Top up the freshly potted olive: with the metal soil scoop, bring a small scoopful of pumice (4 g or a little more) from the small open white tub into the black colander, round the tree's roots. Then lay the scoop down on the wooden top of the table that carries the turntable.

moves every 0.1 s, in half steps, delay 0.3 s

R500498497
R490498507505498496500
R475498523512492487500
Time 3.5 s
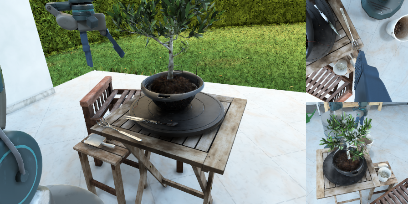C527 R453550422500600501404500472090e445456332

R464504541517488480500
R461514551521486479500
R464530558524484478500
R466542565524482478500
R470554570523482480500
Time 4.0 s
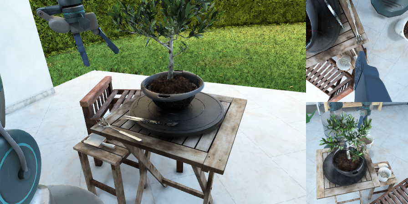C527 R447551429510599510407513466090e442456332

R471564571522480481460
R474570568520480483460
R474574563516480485460
R474578558511482488500
R473582555507482490472
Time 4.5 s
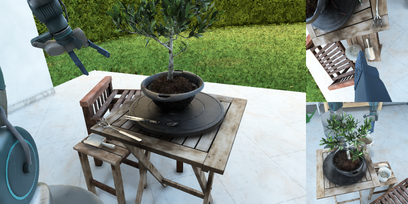C527 R439565447525591533418538456090e436459343

R474584551504484491500
R476588545502484491500
R476590542499484494500
R477592537496486495500
R480594533495486494500
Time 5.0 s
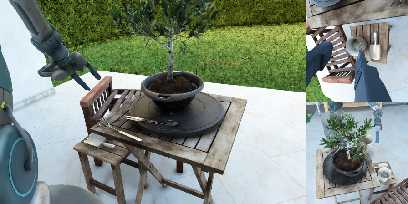C527 R431588463528586543431549447044e429471362

R481596528494486495500
R483596522492488497500
R485598516492488497500
R490600510491488498500
R495602506490488500500
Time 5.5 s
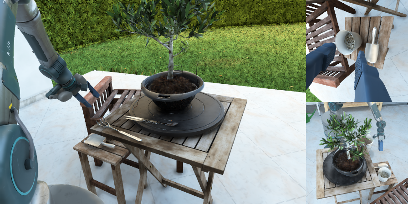C527 R425614473527587542442550436043e424488380

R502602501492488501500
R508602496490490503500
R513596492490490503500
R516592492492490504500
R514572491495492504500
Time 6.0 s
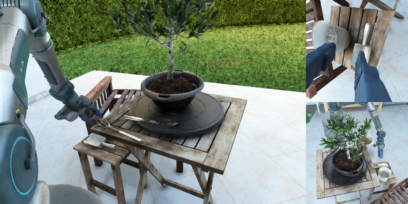C527 R423643475524590537450544425043e421508393

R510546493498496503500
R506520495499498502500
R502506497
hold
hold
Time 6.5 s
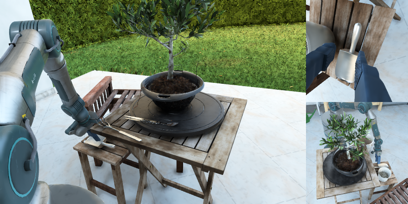C527 R426663474519593532454538420043e424524400

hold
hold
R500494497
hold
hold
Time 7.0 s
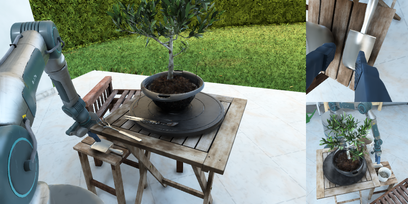C527 R427663474519593532454537419043e424525400

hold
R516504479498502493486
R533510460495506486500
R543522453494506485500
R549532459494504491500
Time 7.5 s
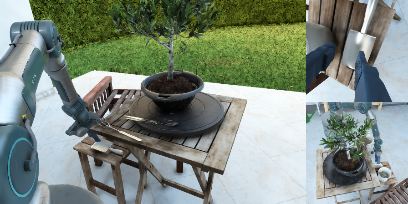C527 R427663473520593532454538420043e424525400

R548546476496500502500
R541552499500496510500
R528546509503496510500
R516534509
R508524509
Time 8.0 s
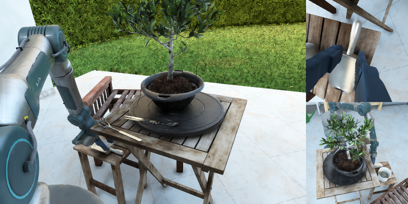C527 R439672465526593527454536419029e428528402

R507520508500500500500
R503514510
R500512507
R498504506
R499504504500500500471
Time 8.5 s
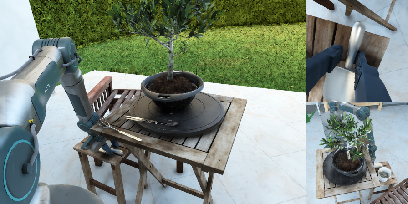C527 R443681468522593528454535419029e433537404

hold
R500504500
hold
hold
hold
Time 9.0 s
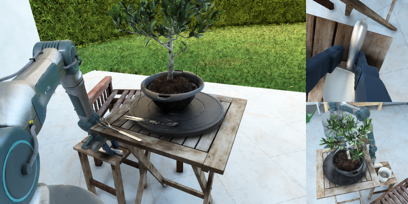C527 R443682469522594527454535418020e433539405

R500502500
R499488502
R496472502
R495460504501498498500
R494462501
R497478498
hold
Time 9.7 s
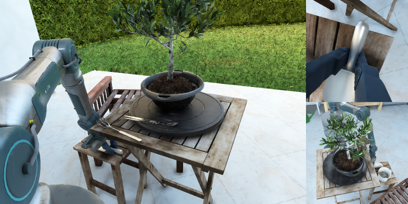C527 R442679470523593528454535418016e433537404

hold
R501496498
hold
R499494502
R496480515500494493500
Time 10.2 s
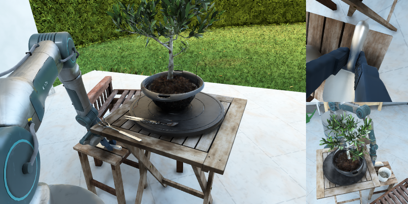C527 R442675470523593528455536418016e432533403

R494462531499486484500
R493444545500480477500
R497430553499478474500
R506418555499476474500
R517414553499476474500
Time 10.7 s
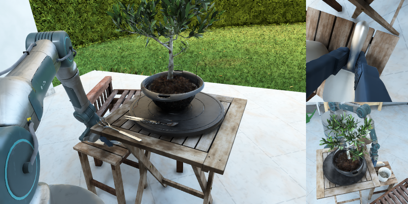C527 R441670475528591529464538415016e430532403

R527414553499476474500
R535416557499476474500
R544420558499476474500
R550426560499476474500
R553434563501476473500
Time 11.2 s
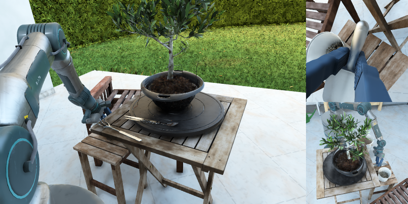C527 R445648490542583536494542410016e428526401

R554442561501476473500
R552452560499478472500
R552462557499478472500
R550472553499478472500
R548478549499478474500
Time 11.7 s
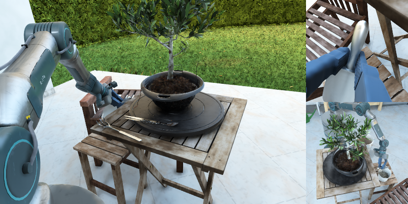C527 R459630507552572545524538411016e432526402

R538486539499482479500
R525490527499486484500
R512492511
hold
R498496496501500498500
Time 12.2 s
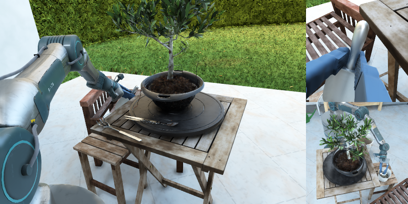C527 R472625520559561554548528417016e437535404

hold
hold
hold
hold
R486508505499492492500
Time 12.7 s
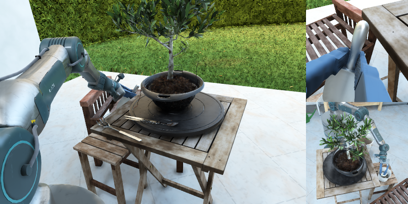C527 R473625521559559555550527418016e438537405

R472522511499484482500
R462534511500482477500
R460540507499484482500
R464544501500488487500
R470542493500492493500
R473536489501494496500
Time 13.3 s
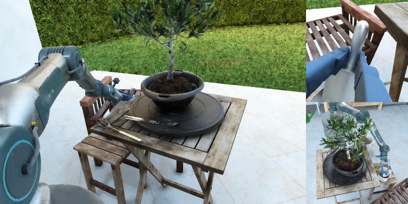C527 R466631524560552561561519423016e435543405

R477532487501496496500
R481528488501498496500
R483526490
R484528491499498502500
R487530490497498508500
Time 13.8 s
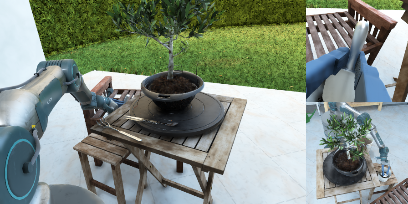C527 R459642522560548564567514427016e430553405

R494524491494504518500
R501516488492510527500
R508496486493518525500
R513480482498526519500
R511470478504532511500
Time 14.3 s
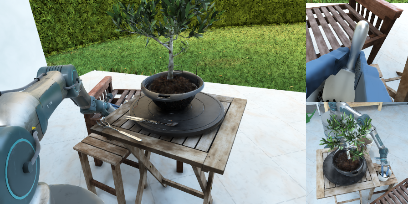C527 R456650521556555562564518426016e429558405

R509468474506534505500
R510470470506536502500
R511474468506536505500
R513478467506534509500
R515480466506534512500
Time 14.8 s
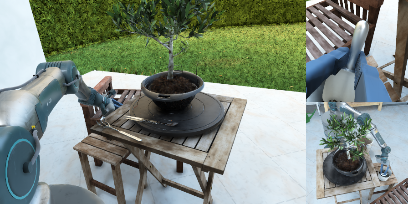C527 R459645516563562547540526412016e429554405

R517484468505534514500
R515486466506532515500
R511488466506532515500
R508490463505532516500
R503494462505534516500
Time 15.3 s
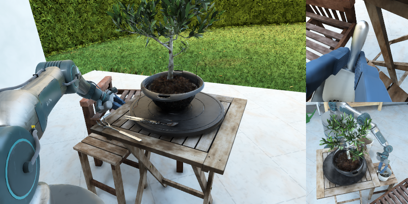C527 R463641508569567529507533406016e429554405

R501494463506534515500
R496496462508532513500
R493498460508532513500
R487500460508534513500
R485502461509534512500
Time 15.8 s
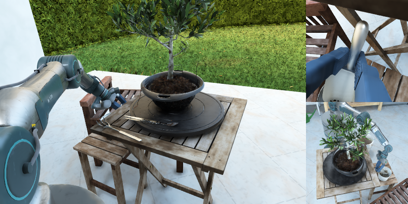C527 R465640498565575512473537411016e432550405

R482502461509534512500
R478502463510532513500
R477502465510532513500
R475504466510532513500
R476504469512532514500
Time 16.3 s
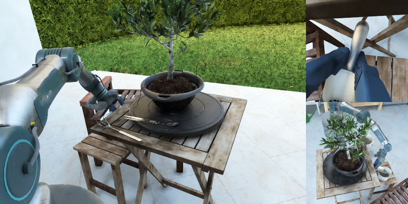C527 R461642488557582499443539428016e432544405

R473502472514532515500
R472500474515530514500
R471500478516528515500
R469502481519528515500
R469500484520528513500
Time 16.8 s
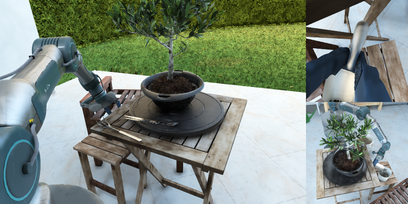C527 R454643480545589494420537453016e433536404

R470498487523524513500
R472494491527522511500
R477488497530522507500
R482482504529518505500
R487480508528514503500
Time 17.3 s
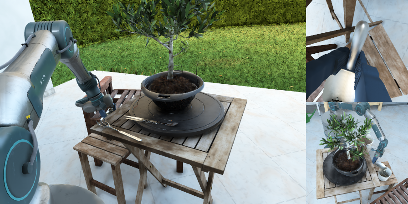C527 R446644476533594502407533482016e433525402

R491478508523512503500
R496484505514506501500
hold
hold
hold
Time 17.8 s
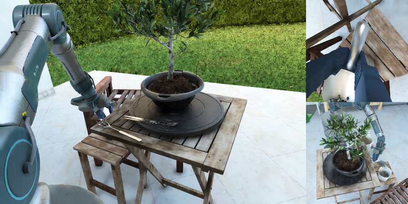C527 R443640478530593520405530504016e431514398

hold
hold
hold
hold
hold
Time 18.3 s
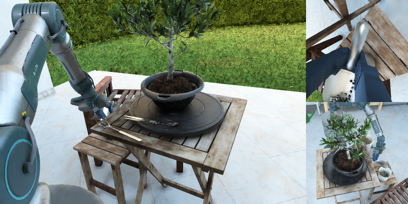C527 R443640478530593521405530504016e431514397

hold
hold
hold
hold
hold
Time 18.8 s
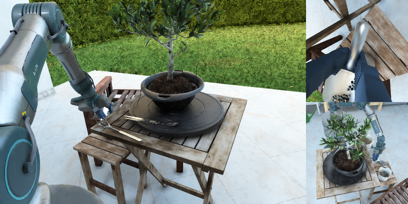C527 R443640478530593521405530504016e431514397

R497492498501500498500
R492470494502500494500
R487442488503498490500
R482416481502498484500
R485402474500498483500
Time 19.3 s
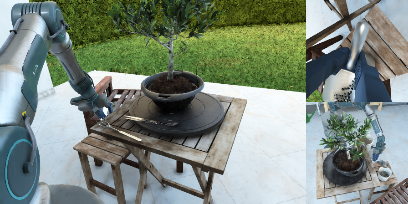C527 R442640478531593521405531504016e431513397

R491398466501498486500
R505402456500498487500
R520410447498498489500
R535418441498498493500
R545426434496498495500
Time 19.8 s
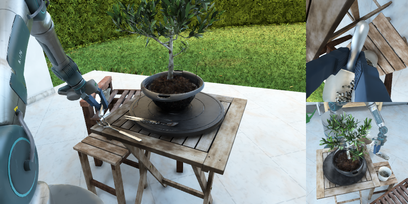C527 R439616471542587524410543502016e426498388

R553434430495500496500
R554440428494500498500
R557442428494500498500
R560446428494502498500
R564452426492502497500
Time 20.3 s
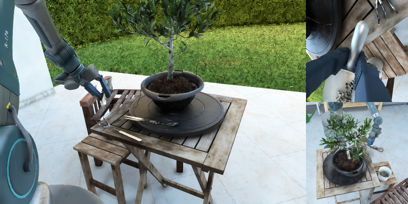C527 R450596454547586523412548499016e430479372

R567456428491502498500
R570460428491502498500
R574466428490502497500
R579470432489502494500
R583474437489504492500
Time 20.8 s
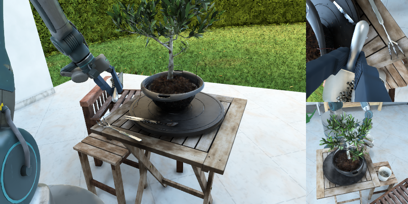C527 R468584435548586517413549497016e439465355

R582478442487504490500
R580482448486502489500
R575482454487502488500
R558486466491502488500
R538490476494502491500
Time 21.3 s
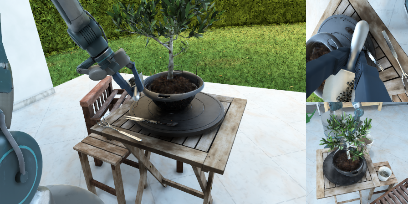C527 R489577418553585507415553493016e446460344

R518494489
R505496496
hold
hold
R498496499500500500500
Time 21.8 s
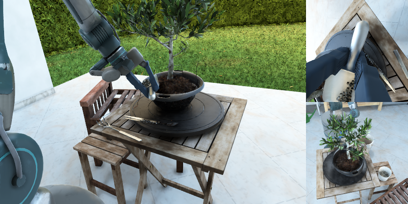C527 R501575411558581501419558490016e450459342

hold
R502494497498500496500
R518488496491498486500
R531480496487496475500
R540476497483496470500
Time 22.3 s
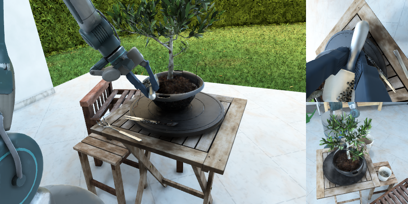C527 R501575411559581500420559490016e450459342

R543474500481498468500
R545474504481500468500
R547474508480502467500
R546472512480504467500
R541472516480504467500
